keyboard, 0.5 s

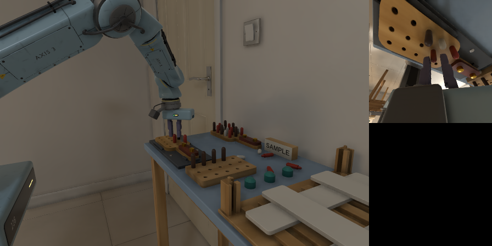R -51 221 793, 0 100 0, 94 0 -35, 18. Base. Camera 278, -1 23 97, 100 4 0

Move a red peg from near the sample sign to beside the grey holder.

> d38 r34 s13 i2 e7 l1
